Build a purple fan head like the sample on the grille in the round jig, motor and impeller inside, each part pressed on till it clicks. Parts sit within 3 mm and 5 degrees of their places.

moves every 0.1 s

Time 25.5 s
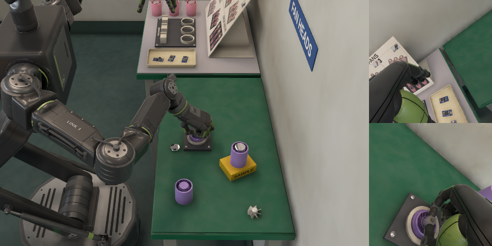C543 R510731489500600500600500498003t517533606i519559608m506545565r490542558l478541553e457680417 L474668585500600499400500496096t515512623i521394624m504394625r487393622l472396602e416654644

R499502499
Rt503518489i504482488m500500499r500501499l500500499
hold
Rt502519488i504481487r500501498
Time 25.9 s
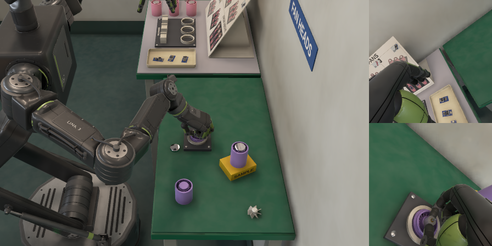C543 R510731489500600500600500498003t518533606i518559608m506545564r490543557l478541552e457680417 L474668585500600499400500496096t515512623i521394624m504394625r487393622l472396602e416654644

Rt501512494i502488493r500500499
Rt500502499i501498499r500500501
Rt500498500i500502500l500500501
Rt500496500i500504500r500500501
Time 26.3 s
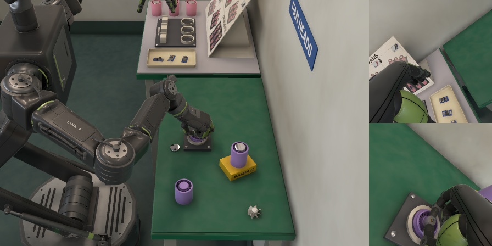C543 R510731489500600500600500498005t518532606i518561608m506545564r490543558l478541552e457680417 L474668585500600499400500496096t515512623i521394624m504394625r487393622l472396602e416654644

Rt500496500
hold
Rt499497500i499503500
Ri499503501
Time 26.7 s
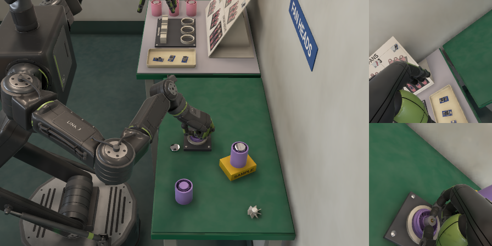C543 R510731489500600500600500498007t518530605i518561607m506545564r490543558l478541552e457680417 L474668585500600499400500496096t515512623i521394624m504394625r487393622l472396602e416654644

Rt499497501i499504501
hold
R499498500t500496502
R499495500i499505502
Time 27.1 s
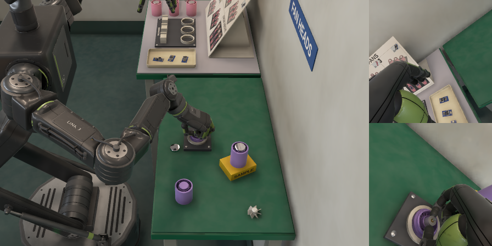C543 R510731489500600500600500498007t518530606i518561607m506545564r490543558l478541552e457680417 L474668585500600499400500496096t515512623i521394624m504394625r487393622l472396602e416654644

R499492501
R499492501t499495501i499506502
R499493501t499497501m500500501
Rt500502500i500500499m500499503r500499502l501500502
